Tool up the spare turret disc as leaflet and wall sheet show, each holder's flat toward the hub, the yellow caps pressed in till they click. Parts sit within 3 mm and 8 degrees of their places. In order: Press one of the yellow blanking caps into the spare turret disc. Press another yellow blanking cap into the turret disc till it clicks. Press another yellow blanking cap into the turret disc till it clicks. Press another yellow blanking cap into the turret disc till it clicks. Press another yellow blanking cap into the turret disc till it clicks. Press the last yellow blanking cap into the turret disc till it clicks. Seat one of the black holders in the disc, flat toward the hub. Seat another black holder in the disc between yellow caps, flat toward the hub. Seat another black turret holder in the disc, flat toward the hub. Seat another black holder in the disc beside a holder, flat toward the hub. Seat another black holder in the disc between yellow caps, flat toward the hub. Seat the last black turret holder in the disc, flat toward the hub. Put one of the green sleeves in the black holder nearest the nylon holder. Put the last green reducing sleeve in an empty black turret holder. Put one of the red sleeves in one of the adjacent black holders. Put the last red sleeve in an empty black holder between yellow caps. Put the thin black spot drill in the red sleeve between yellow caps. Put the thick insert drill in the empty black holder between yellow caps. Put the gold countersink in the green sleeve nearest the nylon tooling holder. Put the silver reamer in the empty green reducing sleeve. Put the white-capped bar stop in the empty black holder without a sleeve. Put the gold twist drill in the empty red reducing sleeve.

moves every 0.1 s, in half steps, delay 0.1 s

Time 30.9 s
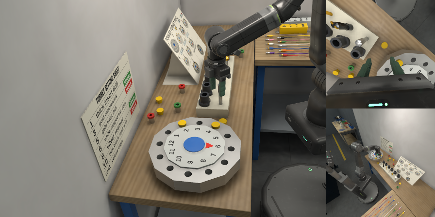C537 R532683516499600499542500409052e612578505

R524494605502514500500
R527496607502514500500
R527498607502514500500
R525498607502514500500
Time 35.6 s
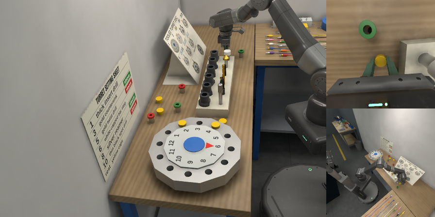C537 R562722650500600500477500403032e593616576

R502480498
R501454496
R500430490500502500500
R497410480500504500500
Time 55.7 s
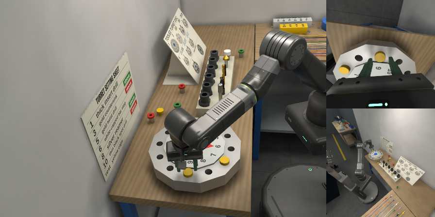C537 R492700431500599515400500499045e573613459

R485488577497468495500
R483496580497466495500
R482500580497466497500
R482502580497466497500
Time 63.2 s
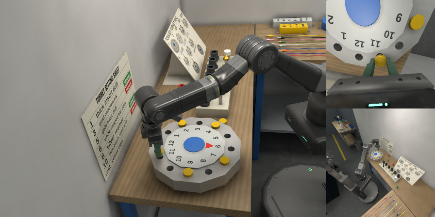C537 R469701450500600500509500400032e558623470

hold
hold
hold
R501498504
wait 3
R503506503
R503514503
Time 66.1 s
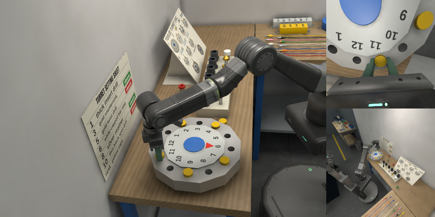C537 R469707450500600500509500400032e557625470

R502496502
hold
hold
R502498502
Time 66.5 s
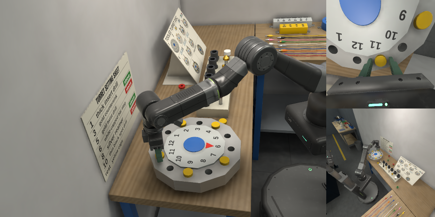C537 R469706450500600500508500400045e557625470

hold
R502498502
R502496502
R502486502
R505474505500498500500
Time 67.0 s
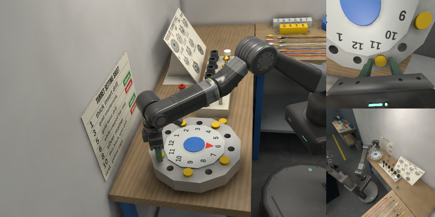C537 R469704450500600500508500400045e557624470

R523464521500494500500
R546460539500490500507
R566468555500486500500
R579482566500482500500
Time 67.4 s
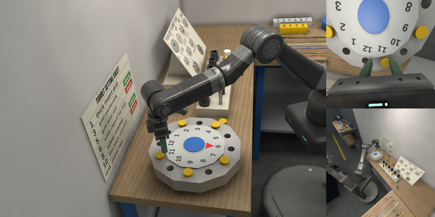C537 R480698460500600500517500401045e565612475

R582492571500480500500
R584494569500480500500
R584496569502480498500
R582496569502480498500
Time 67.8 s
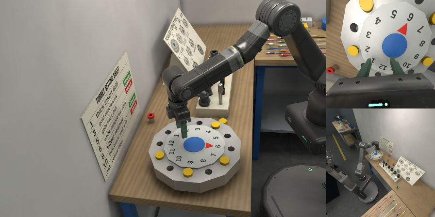C537 R496697473500600500530500405052e578597484

R582498571500480500500
R584500571500480500500
R584504569502480500500
R581510568502480500500
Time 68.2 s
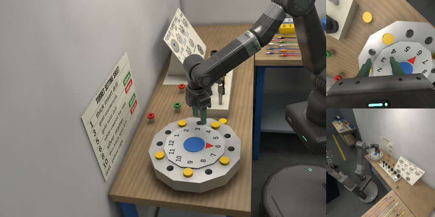C537 R514697489500600500545500411052e591587492

R581518568500480500500
R578528564500480498500
R566542557502482498500
R553552545502486500500
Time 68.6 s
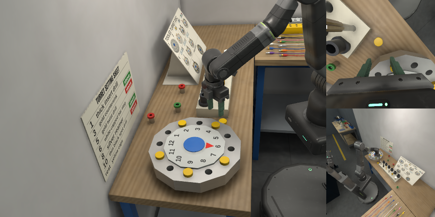C537 R530704503500600500558500418052e599583498

R535552527500490500500
R515544513
R505524503
hold
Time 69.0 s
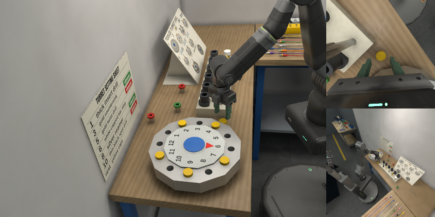C537 R535713506500600500561500421052e595585499

R502498500
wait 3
R502500500
R502502498
hold
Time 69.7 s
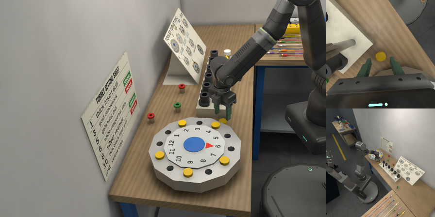C537 R535714506500600500561500421052e595585499

hold
hold
R502516502
R502532502
R502534502
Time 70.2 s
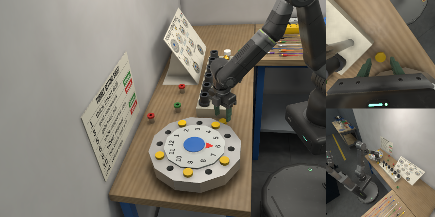C537 R535717506500600500561500421052e592586498

R502526502500500502466
R502516502
R502508500
hold
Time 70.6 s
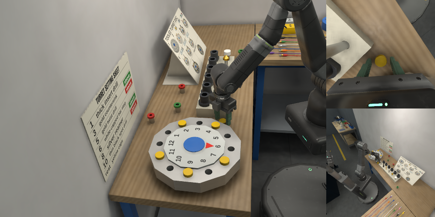C537 R535722506500600500561500421044e589588498

hold
hold
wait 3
R502490500
R502480500
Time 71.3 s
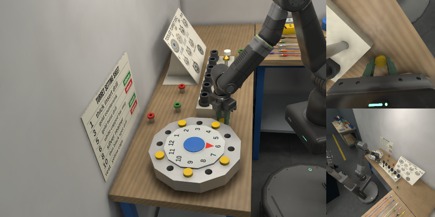C537 R535721506500600500561500421032e589588498

R500458498500504500500
R495436497500510500500
R483418489500514500500
R469412480500518498500
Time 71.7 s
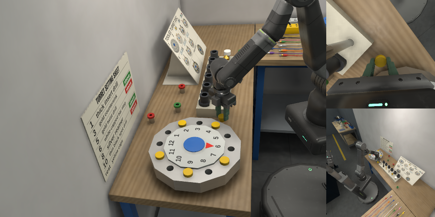C537 R533708505499600500556501417032e598583499

R452420472500522498500
R439432465500522500500
R429446457500522500500
R421456452500522500500
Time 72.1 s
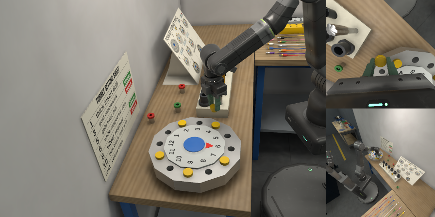C537 R522694499500600500543500410032e597584497

R417468451500522500500
R417478451500522502500
R415486450498522502500
R415490450498522502500
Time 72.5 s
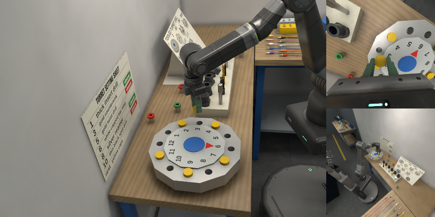C537 R503687488500600501527501404032e585591491

R415496450500522500500
R415500450500522500500
R415512450498520502500
R419522453498520502500
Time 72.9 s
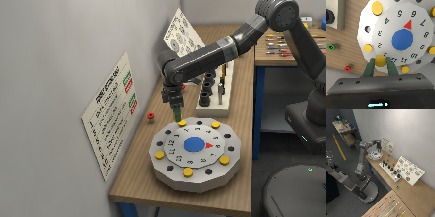C537 R481688475500600500509500400032e570604484

R431538460500518502500
R448552471500516502500
R469550482498510502500
R488540492
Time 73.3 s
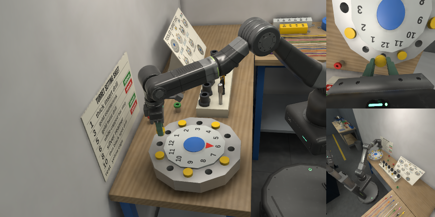C537 R469698468500600501497501400032e559617479

R500522498
R502508502500500500500
hold
hold
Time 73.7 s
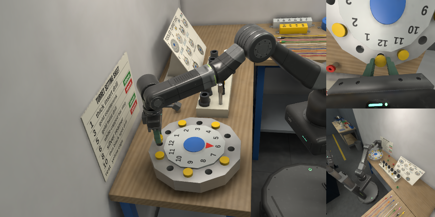C537 R469701468500600500497500400032e558619479

hold
hold
hold
R502496502
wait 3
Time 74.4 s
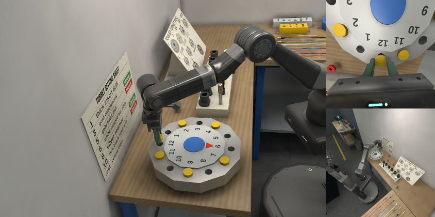C537 R469701468500600500497500400032e558618479

R502508500
R502516500500502500500
R502516500
R500514500
R502516500
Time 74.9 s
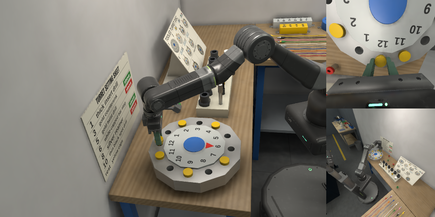C537 R469704468500600500496500400032e557620479

R502520500
R502518502
R502520502
R502522502
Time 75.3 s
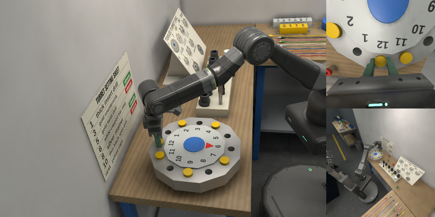C537 R469707468499600500496500400032e557620479

hold
hold
R502508502
R502498502
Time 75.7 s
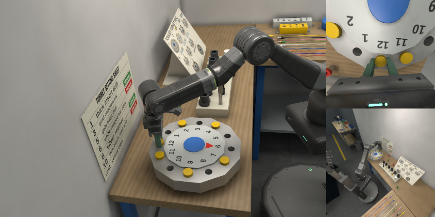C537 R469707468499600500496500400032e557621479

R502496502
hold
hold
R502498502500500500513
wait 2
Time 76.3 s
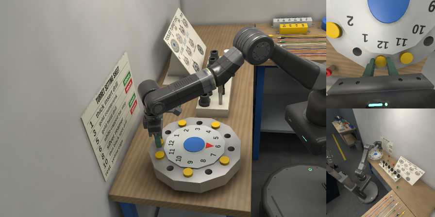C537 R469707468500600500496500400032e557620479

hold
hold
hold
R502498500
R502494500
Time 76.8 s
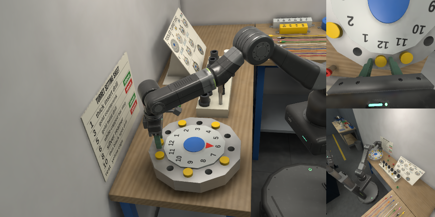C537 R469706468500600500496500400045e557620479

R502486500
R505474505
R517464521
R532458540500498500515
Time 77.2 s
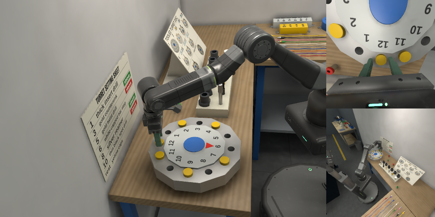C537 R470702470500600500496500400045e559617480

R546466559500496500500
R555478571500494500500
R561486576500494500500
R561488578500496500500
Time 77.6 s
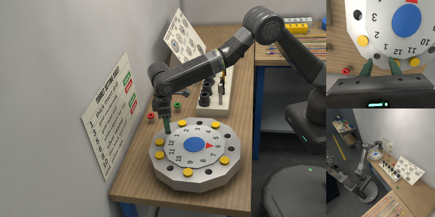C537 R481696484499600500500500400060e568604488

R561490576500496500500
R561492576500496498500
R561492576500494498500
R561492576502494500500
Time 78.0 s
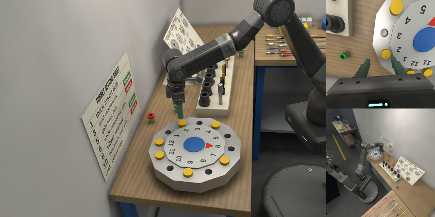C537 R494695501500600499504499400060e578595497

R563492576502496500500
R563492576500496500500
R561494578500494500500
R561496576
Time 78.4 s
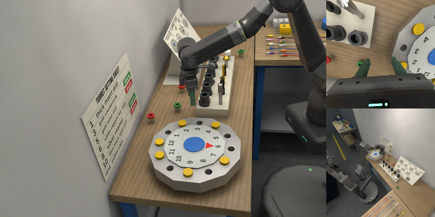C537 R508694518499600499508499400060e587589504

R555502569502496500500
R548510559
R536520541500498498500
R522524526
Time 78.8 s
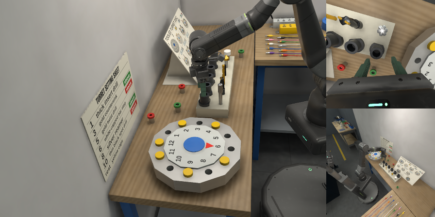C537 R518696531500600499510499400060e592586509

R510516510
hold
R502498500
hold
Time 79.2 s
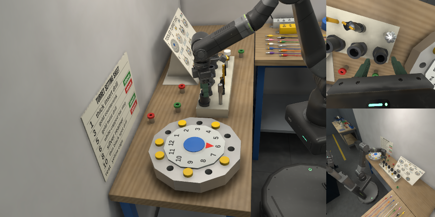C537 R519698533500600499510499401060e591586510

R502502500
R502516500502498502500
R502532500
R502534500
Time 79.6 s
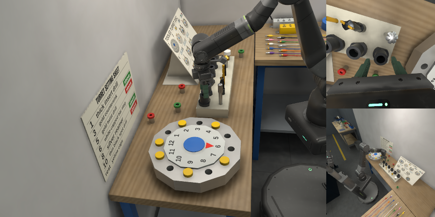C537 R519702533500600500511500401060e589587510

R502528500500500500466
R502518500
R502508500
hold
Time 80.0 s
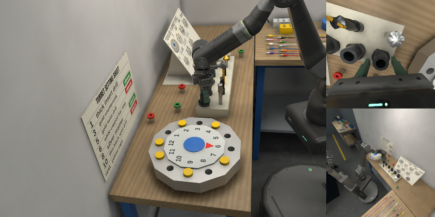C537 R519707533500600500511500401045e587589510

hold
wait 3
R502476500
R502450500
R502424500
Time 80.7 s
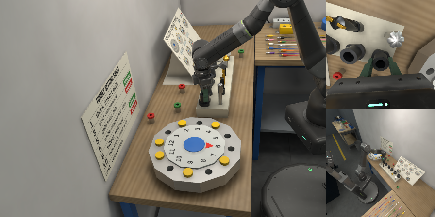C537 R519704533500600500511500401042e589587510

R499408494500502502500
R479416472500508502500
R457438448500514500500
R443464431500518500500
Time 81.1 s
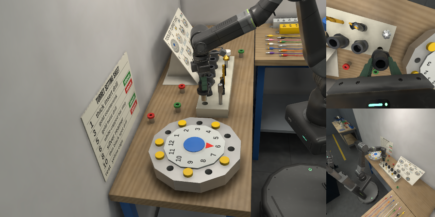C537 R516687529500600500507500400042e594585507

R438478426500522500500
R437484424500522500500
R437486424500522502500
R437488422500522502500
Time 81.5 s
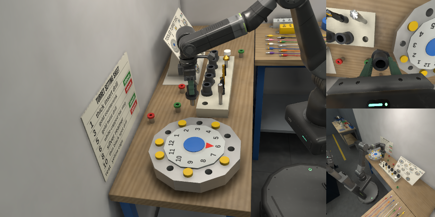C537 R502683513501600501490501400042e585590501

R437488422498522502500
R437490424498522502500
R440494426500522500500
R443500431500520500500
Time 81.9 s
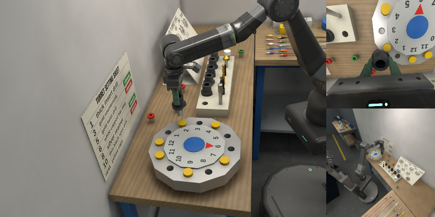C537 R487682496500600501473501404042e575598493

R449508440500514502500
R465516457498508502500
R482520475498504500500
R494510491500502500500
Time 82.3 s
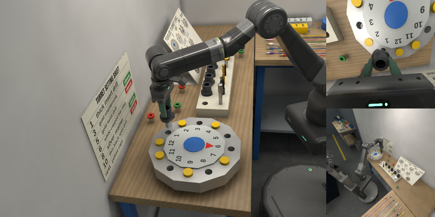C537 R477686484500600500464500407042e567605488

hold
hold
hold
R503502503
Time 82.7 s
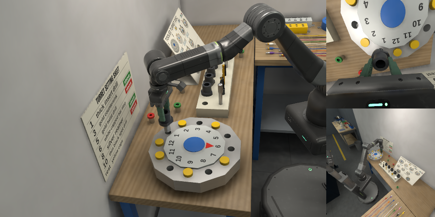C537 R477687483500600501464501407042e567606488

R503510503498500500500
R502514502
R502514502
R502520502
